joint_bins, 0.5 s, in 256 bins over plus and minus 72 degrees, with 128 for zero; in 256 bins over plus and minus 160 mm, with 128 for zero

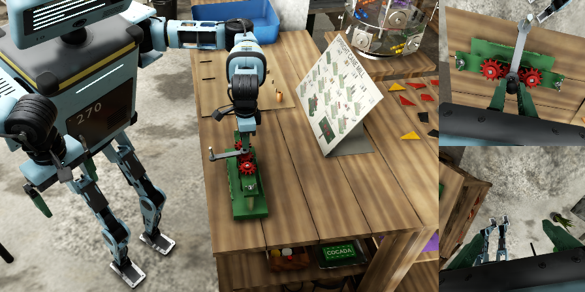R joints 0 136 33 110 132 -81 38, 407 -303 389, 0 0 -100, 0 -100 0, 110. L joints 108 39 -86 95 -91 93 -81, 517 198 207, 1 0 -100, -68 74 0, 21. Torso joints 462. Base. Camera 981 -478 1012, -46 54 -71, 79 61 -4

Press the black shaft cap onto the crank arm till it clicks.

128 128 128 128 128 128 128 255 124 128 127 128 125 124 128 0 128 128 128 128
